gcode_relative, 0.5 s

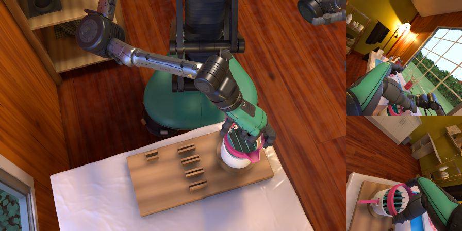R 548 63 906, 24 -8 -97, 24 97 -2, 91, tips 15 -5 125, 24 102 125, 6 101 125, -10 42 56, -22 41 51. L 439 217 1142, 36 -93 -13, -93 -33 -17, 96, tips 15 12 123, 21 -106 124, 4 -106 125, -13 -107 122, -28 -104 102. Camera 880 -88 1716, -44 -3 -90, 0 100 -3

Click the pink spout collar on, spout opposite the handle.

T1 G91 G1 X-2.0 Y-2.4 Z-4.5 A-0.3 B0.6 C0.0 S76.2
T1 M100 (thumb) -1.4 -1.3 -0.1
T1 M100 (middle) 0.0 -0.2 0.9
